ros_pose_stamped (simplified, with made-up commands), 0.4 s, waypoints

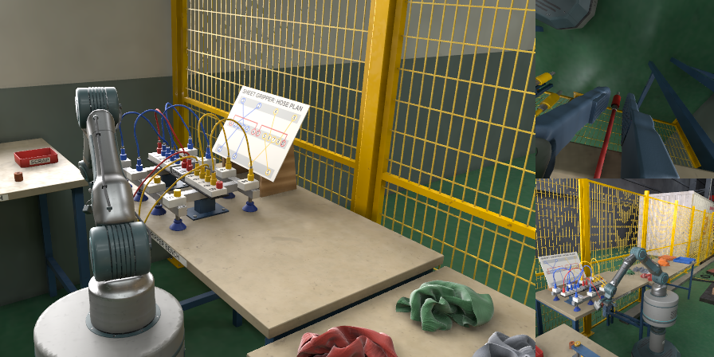R 138 597 776, 24 4 -97, -16 99 0, 24. Base. Camera -186 -1117 1599, 44 83 -34, 89 -45 4
pose: {position: {x: 0.1384, y: 0.5966, z: 0.7759}, orientation: {x: -0.082, y: 0.989, z: 0.011, w: 0.124}}
gripper: {position: 0.0240}
base: {forward: 0.0000, left: 0.0000, turn_left: 0.000}

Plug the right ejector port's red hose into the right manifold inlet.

pose: {position: {x: 0.1435, y: 0.5959, z: 0.7656}, orientation: {x: -0.081, y: 0.990, z: 0.013, w: 0.118}}
base: {forward: 0.0001, left: 0.0000, turn_left: 0.000}
